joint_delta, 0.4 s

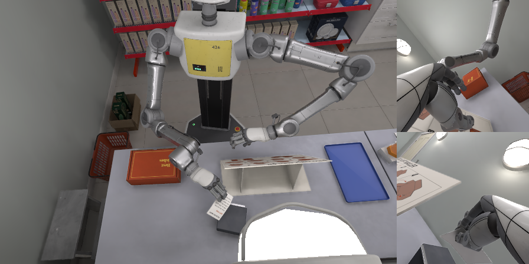R joints 41 13 -40 94 39 -30 0, 704 143 988, 38 59 -71, 39 60 70, 0, tips 17 43 134, 25 55 135, 7 58 135, -11 57 131. L joints 43 88 -81 128 4 18 53, 446 192 967, 13 -48 -86, -23 83 -50, 54, tips 13 -16 134, 25 -86 135, 7 -86 135, -11 -87 131. Torso joints 743. Base. Camera 952 155 1886, -50 -15 -85, -17 98 -7

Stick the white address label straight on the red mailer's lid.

R502590493531595533474501t498505498i499496498m500499500r500500500 L576455446523476405556501t500500500i500500500m500501500r500500500 B500500500
